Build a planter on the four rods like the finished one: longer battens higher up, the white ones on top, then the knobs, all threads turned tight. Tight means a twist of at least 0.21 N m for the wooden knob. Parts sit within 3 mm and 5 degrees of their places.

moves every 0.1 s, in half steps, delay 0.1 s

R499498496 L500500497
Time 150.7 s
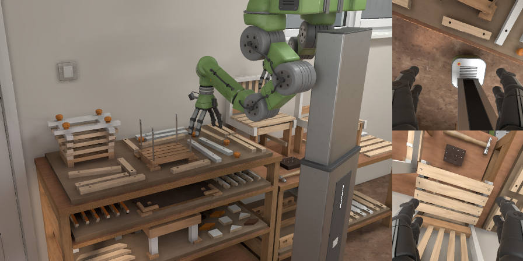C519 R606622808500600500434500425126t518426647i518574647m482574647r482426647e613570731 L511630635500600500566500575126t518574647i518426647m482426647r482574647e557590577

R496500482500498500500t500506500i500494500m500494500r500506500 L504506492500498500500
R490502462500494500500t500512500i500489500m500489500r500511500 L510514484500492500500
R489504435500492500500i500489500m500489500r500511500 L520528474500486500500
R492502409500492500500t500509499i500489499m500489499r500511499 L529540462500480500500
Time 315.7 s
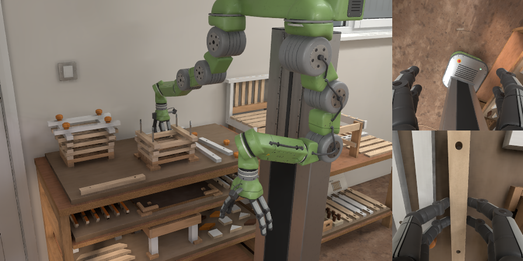C519 R456677741500600500559500419022t519483646i518521646m482520646r482482646e494588679 L539664515500600500422500563126t518574647i518426647m482426647r482574647e605616552

R509396458500504500500
R509398450500506500500
R511404442498508498500
R511410436498508498500
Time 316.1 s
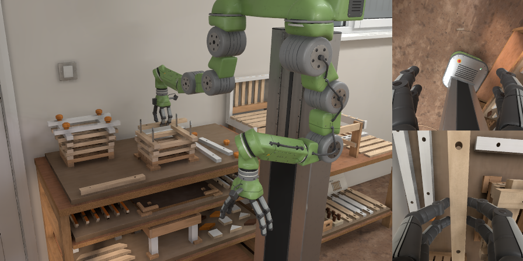C519 R457653732499600501556502417022t519483646i518521646m482520646r482482646e499589667 L539664515500600500422500563126t518574647i518426647m482426647r482574647e605616552

R511412432498506498500
R513418432498506498500
R511432444498506498500
R507450460498504500500
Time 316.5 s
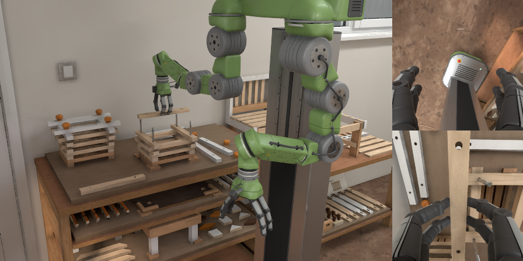C519 R460635718500600502552502414022t519483646i518521646m482520646r482482646e504586656 L539664515500600500422500563126t518574647i518426647m482426647r482574647e605616552

R504474478
hold
R500500500498502498500
hold
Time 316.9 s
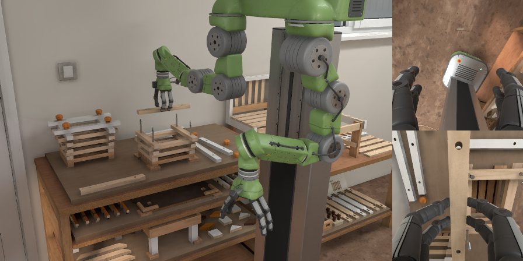C519 R460630714499600501551501414022t519483646i518521646m482520646r482482646e506584653 L539664515500600500422500563126t518574647i518426647m482426647r482574647e605616552

R502498498
R502496494
R494498478500498500500
R483502460
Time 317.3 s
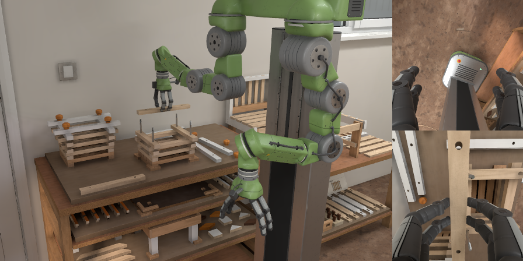C519 R460630713500600501550500413022t519483646i518521646m482520646r482482646e505584653 L539664515500600500422500563126t518574647i518426647m482426647r482574647e605616552

R479504452500498498500
R479502456500498498500
R485504468
R492504480
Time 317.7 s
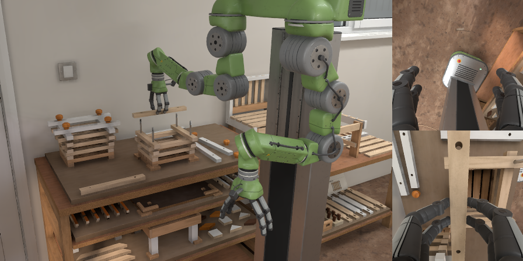C519 R456631704501600501551500414022t519483646i518521646m482520646r482482646e505585648 L539664515500600500422500563126t518574647i518426647m482426647r482574647e605616552

R498506490
R502510498
R502512500
R502512500
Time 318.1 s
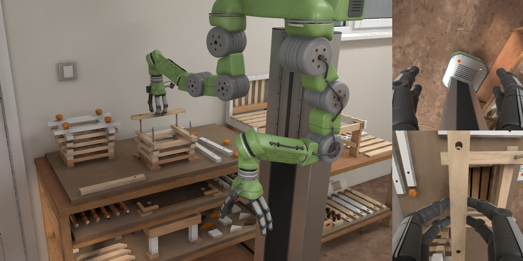C519 R455633703501600500551500414022t519483646i518521646m482520646r482482646e505586647 L539664515500600500422500563126t518574647i518426647m482426647r482574647e605616552

R502512498
R502512498
R502510498i500471486m500472488
hold
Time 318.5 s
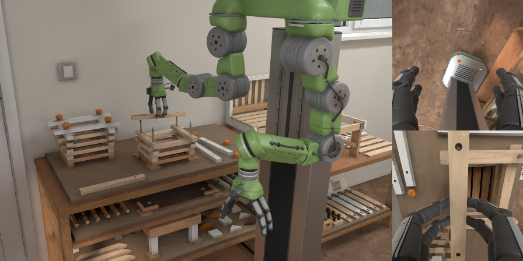C519 R455636703500600500551500414022t519483646i518521646m482519645r482482646e506588647 L539664515500600500422500563126t518574647i518426647m482426647r482574647e605616552

hold
R502486498
R504470498
R512470498
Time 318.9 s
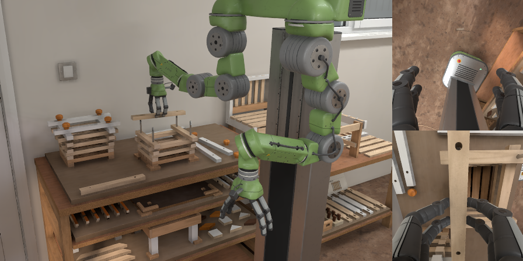C519 R455634703500600500551500414022t519483646i518521646m482520646r482482646e506587647 L539664515500600500422500563126t518574647i518426647m482426647r482574647e605616552

R524478495502498498500
R538488493504498496500
R548496493506500494500e524508479
R548500493506500494500e522518482 Le500502500
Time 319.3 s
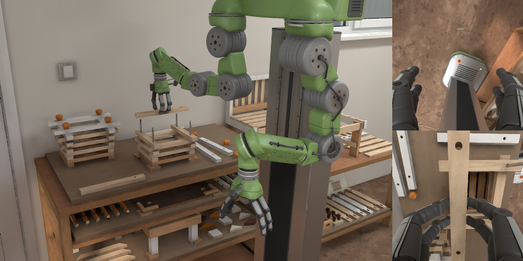C519 R461630702502600502552501415022t519483646i518521646m482520646r482482646e508585645 L539664515500600500422500563126t518574647i518426647m482426647r482574647e605616552

R540500493504500494500e518514484
R524500495e508506492
hold
R502500500500500498500
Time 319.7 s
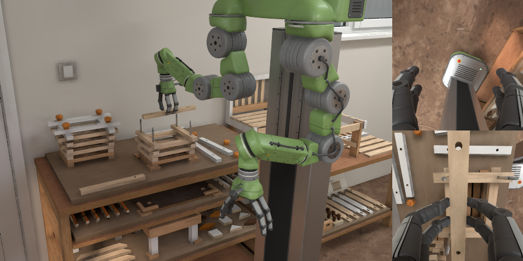C519 R468630701505600505552501414022t519483646i518521646m482520646r482482646e512588641 L539664515500600500422500563126t518574647i518426647m482426647r482574647e605616552

hold
R498498498
R478500500500500502500
R460500503498498504500
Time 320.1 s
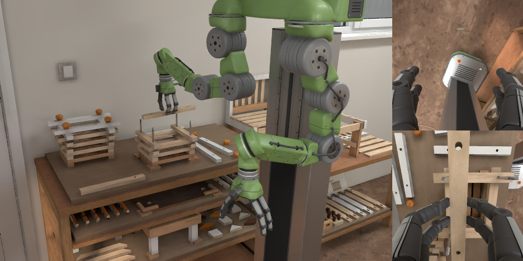C519 R467631701506600505552501414022t519483646i518521646m482520646r482482646e512588642 L539664515500600500422500563126t518574647i518426647m482426647r482574647e605616552

R450500503496498504500
R452504503496500504500
R466504503
R482504500
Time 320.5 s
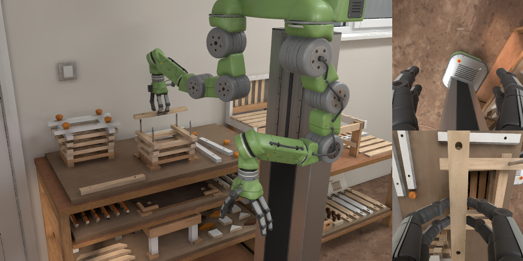C519 R457632702504600502552500415022t519483646i518521646m482520646r482482646e506588646 L539664515500600500422500563126t518574647i518426647m482426647r482574647e605616552

R494506498
R500508498
R502510498500498502500
R502512498
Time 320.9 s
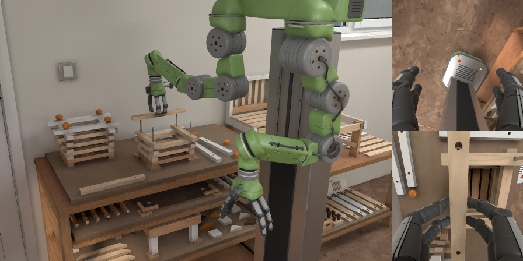C519 R455633702503600502552500415022t519483646i518521646m482520646r482482646e505589647 L539664515500600500422500563126t518574647i518426647m482426647r482574647e605616552

R502514498
R502512500
hold
hold
